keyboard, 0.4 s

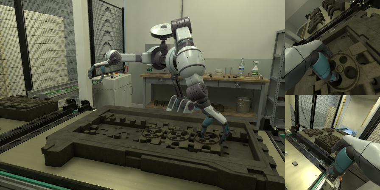R -394 251 1683, -25 93 -27, -96 -27 -1, 65, tips 22 15 153, 29 101 154, 5 101 155. L 362 450 951, -9 100 3, -96 -9 26, 63, tips 21 -12 153, 30 -94 154, 6 -97 154. Camera 1411, 0 23 97, 100 0 0

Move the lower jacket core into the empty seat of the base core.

L> d5 f16 s1 j2 x15 middle 0 -1 0
